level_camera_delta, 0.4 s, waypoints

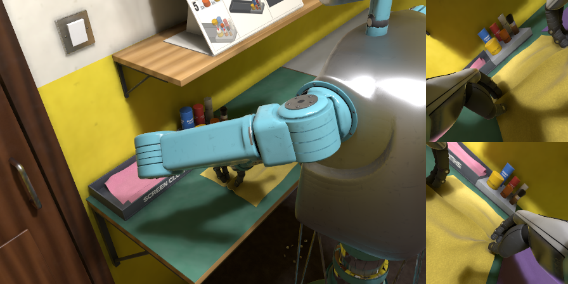R 117 798 1018, -5 100 -3, -74 -1 67, 7, tips 15 37 124, 21 58 125, 4 60 125. L -15 798 877, -1 100 8, 74 6 -67, 24, tips 15 -30 124, 21 -69 126, 4 -69 126. Base. Camera 813, -5 60 80, 100 9 0

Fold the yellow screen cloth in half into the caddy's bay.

R500502500500500500501t500499500i501500500m500501500 L499503500500500500511t500512501i500500500m500500500 B500500500
